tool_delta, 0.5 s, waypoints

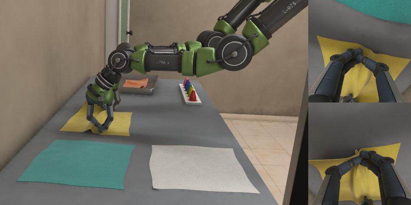R -165 382 1170, 2 100 0, 100 -2 -2, 0, tips 0 -5 140, 12 8 144, -12 6 144. L -161 381 973, 2 100 0, -100 2 -9, 0, tips 0 -2 142, 12 -2 145, -12 0 145. Base. Camera 397, 1 28 96, 100 -5 0

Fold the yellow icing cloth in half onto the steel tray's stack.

R500499504500500500524t500480505i500514503m500516503 L500500493500500500500t500488491i500511493m500510493 B500500500
